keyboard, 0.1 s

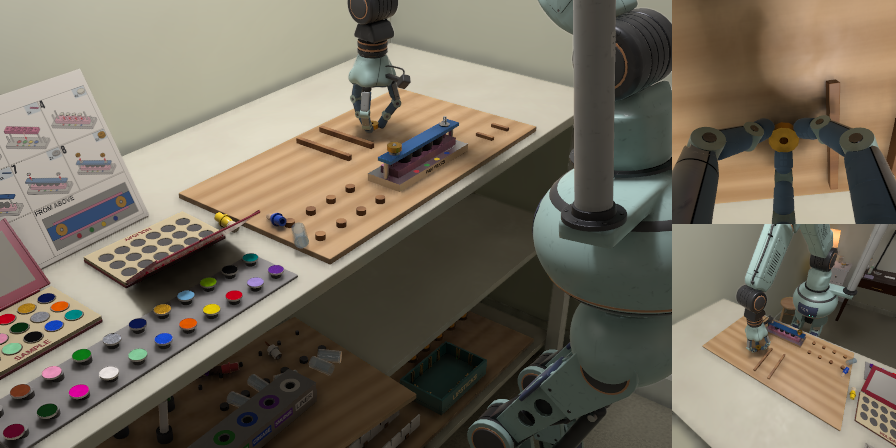R 64 738 1707, 0 100 0, -98 0 -20, 22, tips 0 -19 146, 16 9 146, -17 9 146. Base. Camera 779, -1 50 87, 100 1 0

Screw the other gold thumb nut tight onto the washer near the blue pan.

> d9 r9 s6 q4 x15
